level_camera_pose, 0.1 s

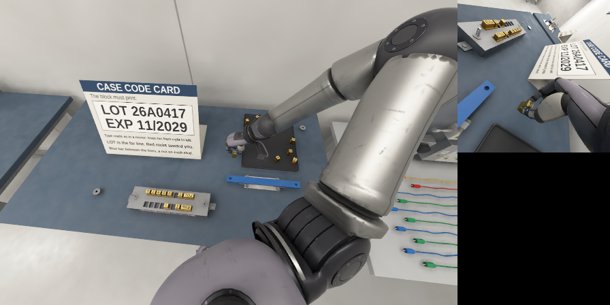R 20 544 319, 1 100 1, -98 1 22, 3, tips 12 28 105, 13 49 106, 6 38 55, -8 35 49. Base. Head -25 59. Camera 640, 0 86 51, 100 0 0
R505636330501600501402501522003t500500500i500500500m500500500r500500500 B500500500 E500500

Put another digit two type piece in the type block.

R491635320500600500400500495000t501508497i501491497
